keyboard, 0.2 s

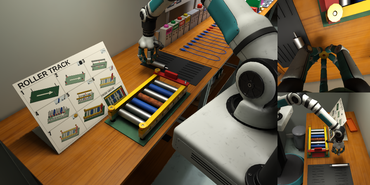R 47 574 998, 0 100 -1, -96 1 26, 23, tips 0 -18 146, 19 -5 147, 12 17 147, -11 16 146, -19 -6 146. Base. Camera 662, -1 63 78, 100 1 0

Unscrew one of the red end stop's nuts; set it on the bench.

> f36 w1 e4 x15
